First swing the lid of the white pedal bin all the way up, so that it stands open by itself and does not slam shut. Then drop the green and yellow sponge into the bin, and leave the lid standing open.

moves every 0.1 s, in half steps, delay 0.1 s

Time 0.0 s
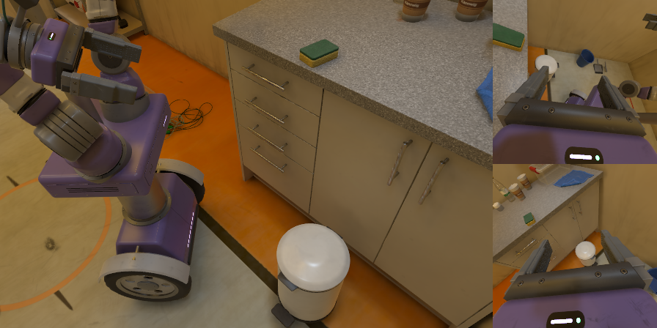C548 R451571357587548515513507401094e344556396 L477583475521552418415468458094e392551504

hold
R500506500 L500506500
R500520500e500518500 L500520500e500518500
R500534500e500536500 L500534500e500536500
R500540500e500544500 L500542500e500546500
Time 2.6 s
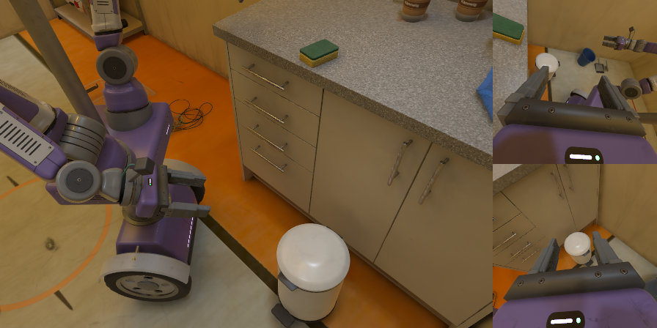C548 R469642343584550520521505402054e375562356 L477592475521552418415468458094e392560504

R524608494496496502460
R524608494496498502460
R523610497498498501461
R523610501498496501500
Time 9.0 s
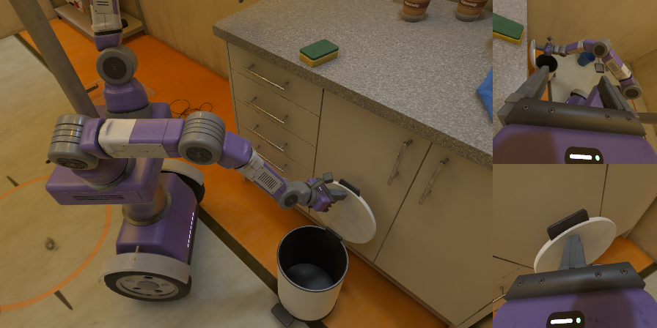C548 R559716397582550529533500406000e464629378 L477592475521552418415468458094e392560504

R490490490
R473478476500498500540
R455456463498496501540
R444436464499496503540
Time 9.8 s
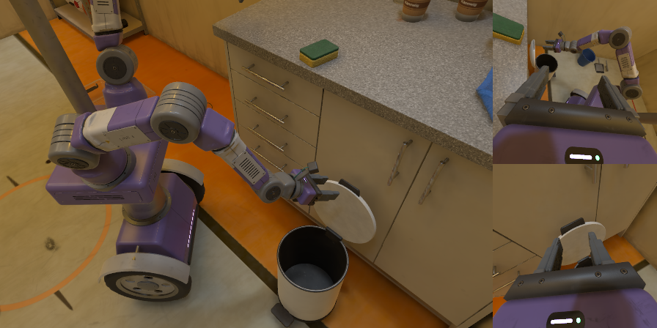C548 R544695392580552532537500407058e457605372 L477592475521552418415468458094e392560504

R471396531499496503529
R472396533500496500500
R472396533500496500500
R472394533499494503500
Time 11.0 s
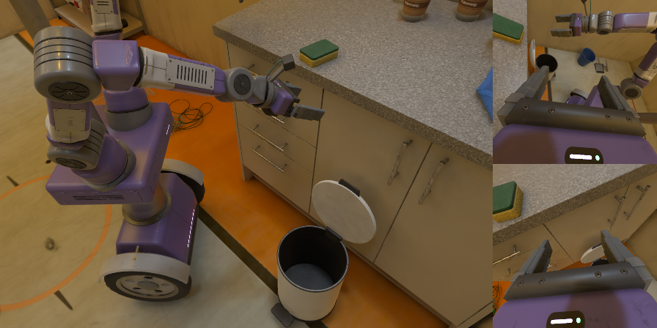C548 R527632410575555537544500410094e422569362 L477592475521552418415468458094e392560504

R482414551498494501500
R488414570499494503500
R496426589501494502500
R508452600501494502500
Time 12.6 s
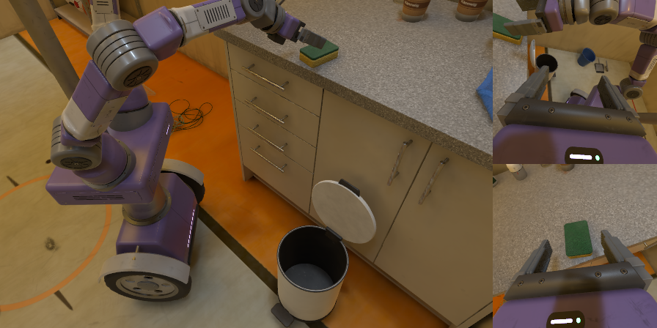C548 R533614456570558543552500415094e438576379 L477592475521552418415468458094e392560504

R535550518
R533546519
R527540517500500500460
R521532514500500500460
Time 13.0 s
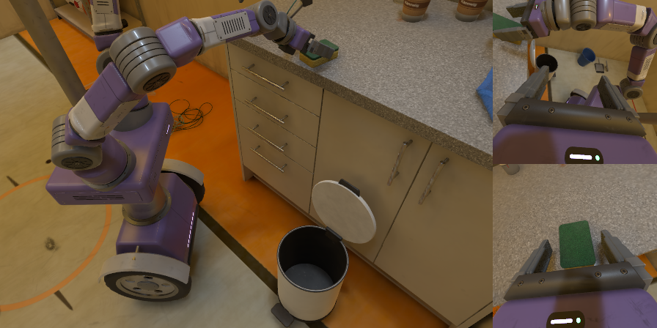C548 R540624460570558543552500415094e444581383 L477592475521552418415468458094e392560504

R516524509500500500460
R509512504
R503504501
R500500500499500498464
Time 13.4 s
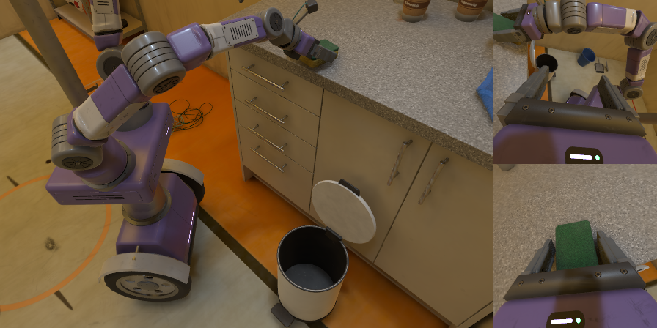C548 R543628461570558543552500415073e447585386 L477592475521552418415468458094e392560504

hold
hold
R500498500
R499484498
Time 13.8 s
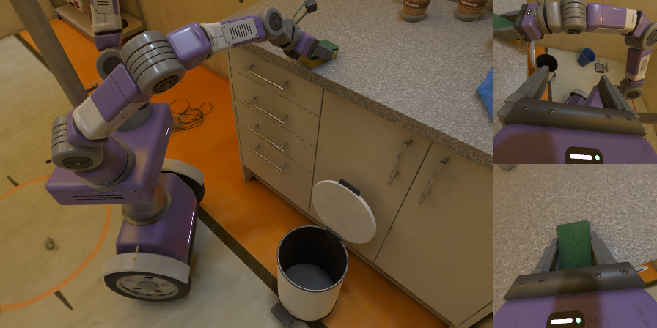C548 R543628461570557543552499415053e447585386 L477592475521552418415468458094e392560504

R498468496
R495450487
R490444478
R488452474
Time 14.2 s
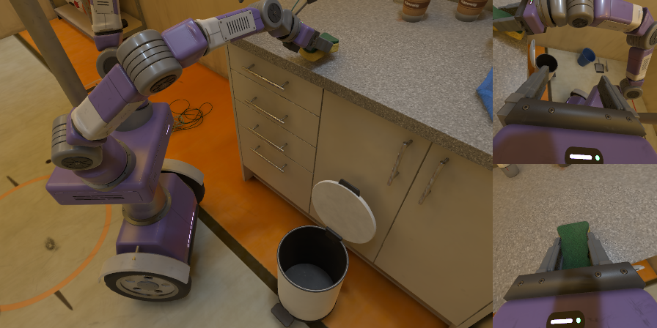C548 R542620459570557542552499415046e446584385 L477592475521552418415468458094e392560504

R490468478
R495486487
hold
R500500500
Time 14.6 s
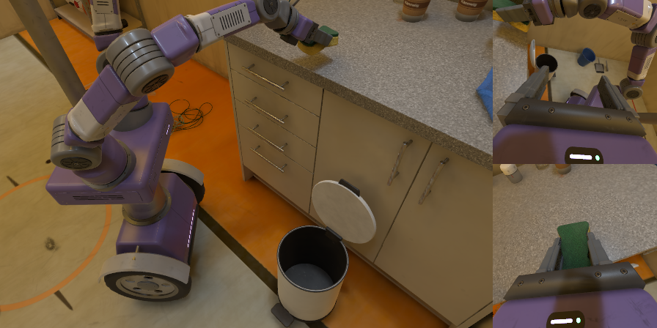C548 R540614456570558542552499415046e444581381 L477592475521552418415468458094e392560504

hold
R498500496
R492500481
R481498460501502502500
R469494435
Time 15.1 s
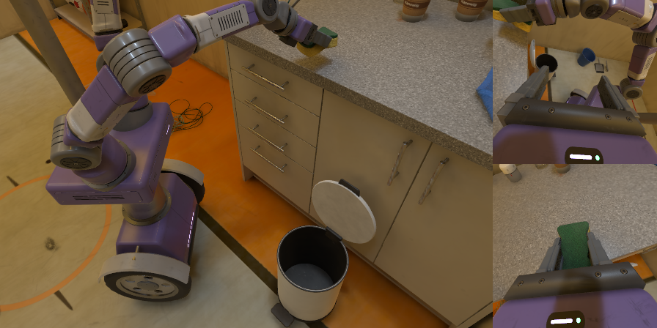C548 R539614453570558542552500415046e443580380 L477592475521552418415468458094e392560504

R459494415500502500500
R455498404500502500500
R456504401500502500500
R458516402500502500500
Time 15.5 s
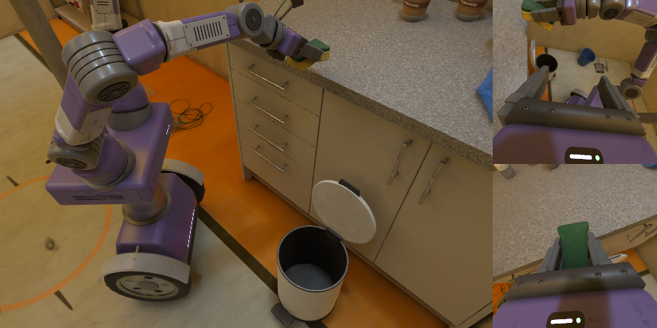C548 R531614435571557541550500414046e432574367 L477592475521552417415468458094e392560504

R461530403501504502500
R468546406
R476560413498502501500
R484578424498504501500
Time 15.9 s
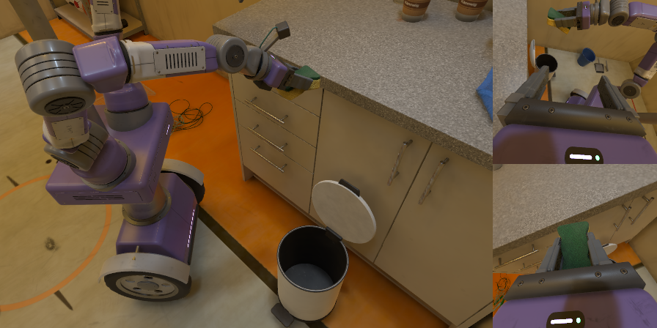C548 R522623412572558539548500412046e417570353 L477592475521552418415468458094e392560504

R491588437
R498596451500502500500
R506600460500504500500
R508602473e543504538
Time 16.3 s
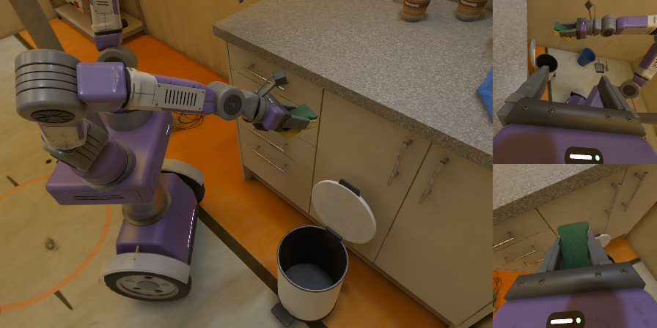C548 R522641401572558538546500411046e418572351 L477592475521552418415468458094e392560504

R512604475498502501500e555518530
R515610469498504501500e563532520
R514608475500504500500
R514606476
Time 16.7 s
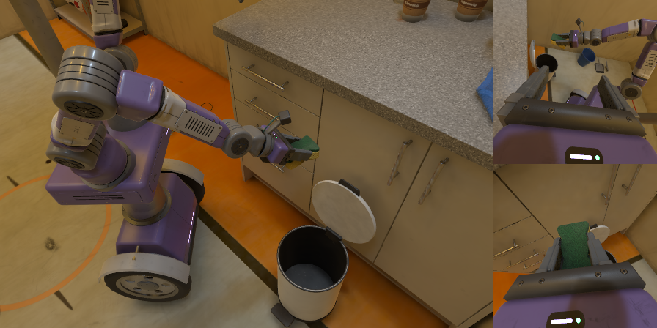C548 R524663396573558536545500411046e429575358 L477592475521552418415468458094e392560504

R514606476498504501500
R514608476
R514608479500502500500
R513608477500502500500
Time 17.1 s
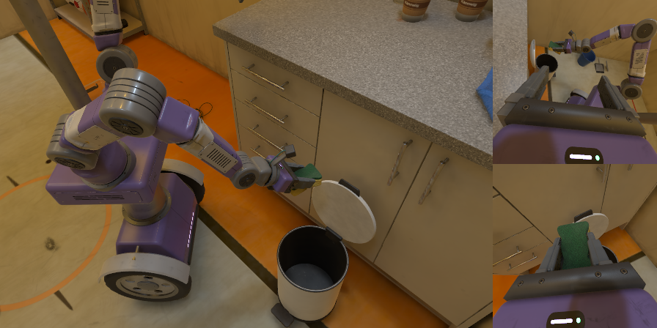C548 R527686391573558535543500410046e443588360 L477592475521552418415468458094e392560504

R513608477500504500500
R514606479
R514606479500502500500
R514608476500504500500
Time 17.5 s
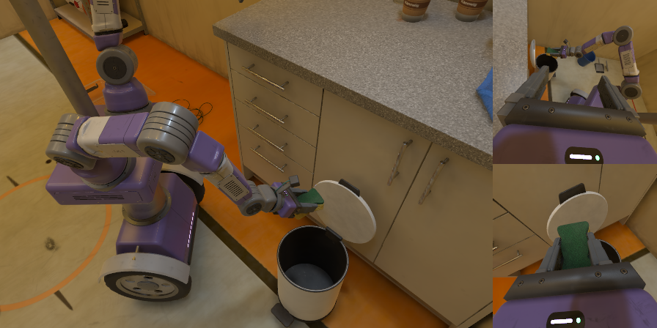C548 R531710386574558534541500409046e454606359 L477592475521552418415468458094e392560504

R513608477
R514606479e511608483
R514606479498502501500e504608482
R513608477498504501500
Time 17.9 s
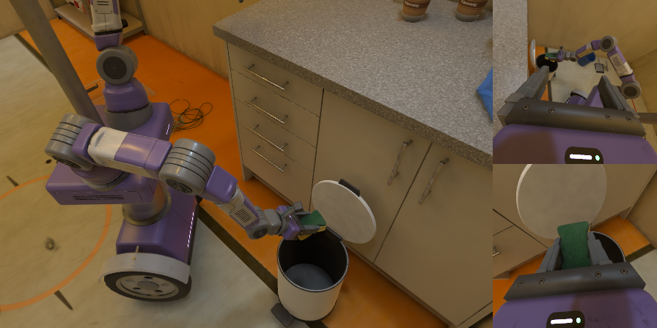C548 R534733382575558532540500408046e459628357 L477592475521552418415468458094e392560504

R514604479500504500500
R512594480
R511582483500502500500
R510566485
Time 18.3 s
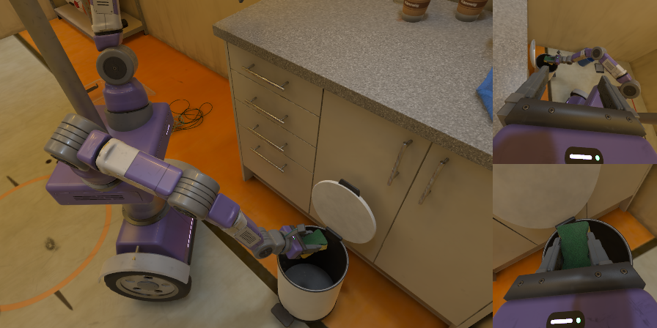C548 R536755377575559531538500407046e457652357 L477592475521552418415468458094e392560504

R508550489
R503526494500502500500
hold
hold
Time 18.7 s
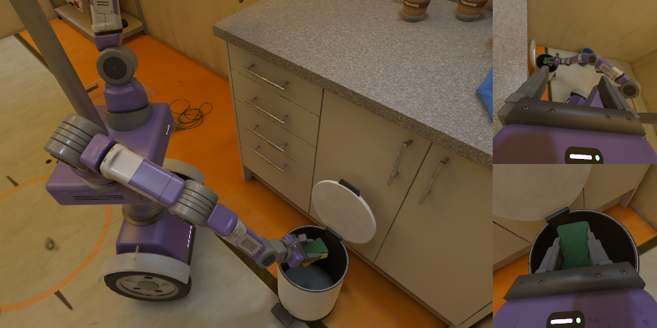C548 R538764375575559530537500407046e454666359 L477592475521552418415468458094e392560504

hold
R500500500500500500540
R500500500500500500540
R500500500500500500540
R500500500500500500538
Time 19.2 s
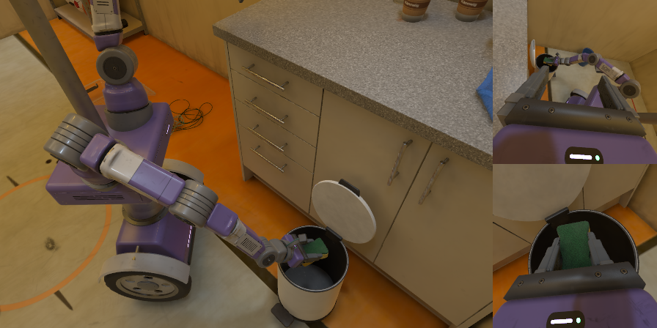C548 R538763375575559530537500407056e454665359 L477592475521552418415468458094e392560504

hold
hold
hold
hold
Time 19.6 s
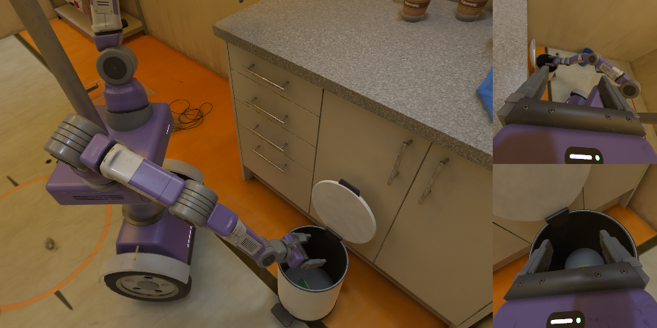C548 R538763375575559530537500407094e454665359 L477592475521552418415468458094e392560504

R500498500
R493490495
R481478490
R466462484
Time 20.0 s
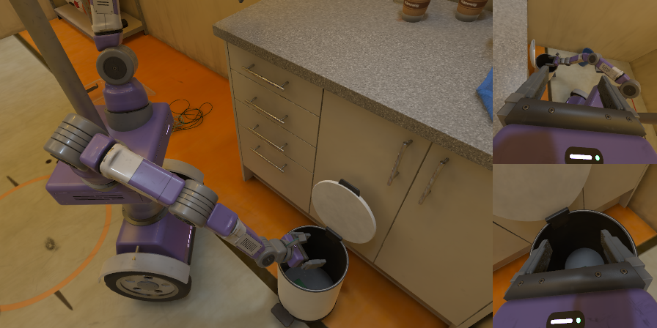C548 R537763375575559530537500407094e454664358 L477592475521552418415468458094e392560504

R455448479
R446440475
R443436474
R443438474
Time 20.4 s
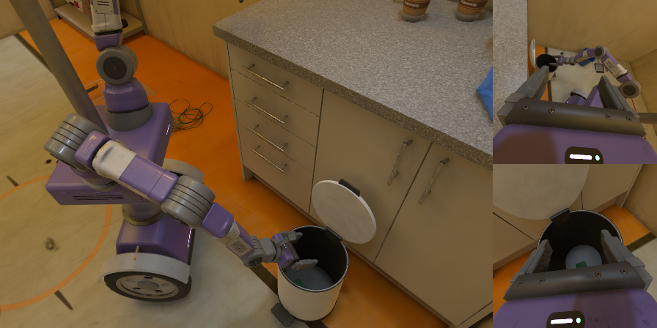C548 R528752371575559530537500407094e454649350 L477592475521552418415468458094e392560504

R448442476
R461456482
R474470489
R486486494
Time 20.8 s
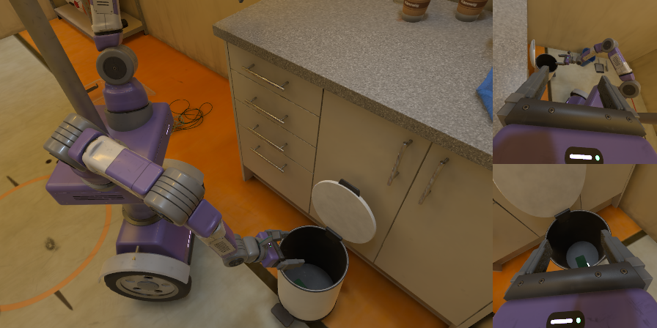C548 R517740366575559530537500407094e452634343 L477592475521552418415468458094e392560504

hold
hold
hold
R500500500
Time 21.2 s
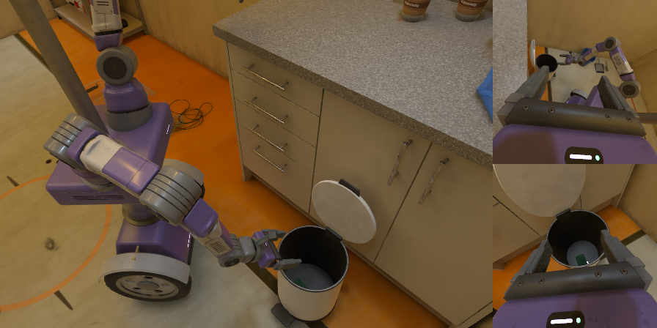C548 R515738365575559530537500407094e451632342 L477592475521552418415468458094e392560504

hold
hold
hold
hold
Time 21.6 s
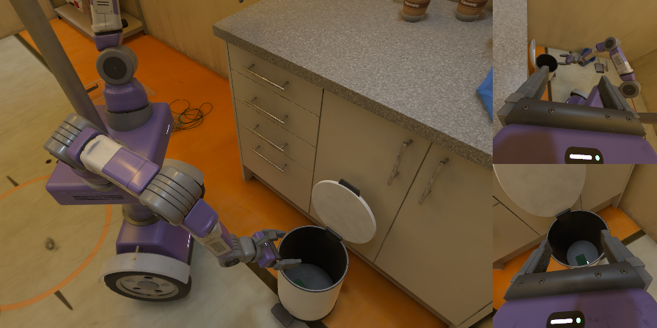C548 R515738365575559530537500407094e451632342 L477592475521552418415468458094e392560504

hold
hold
hold
hold
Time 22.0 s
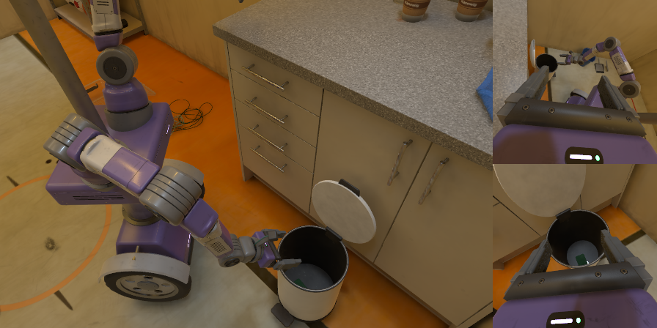C548 R515738365575559530537500407094e451632342 L477592475521552418415468458094e392560504

done
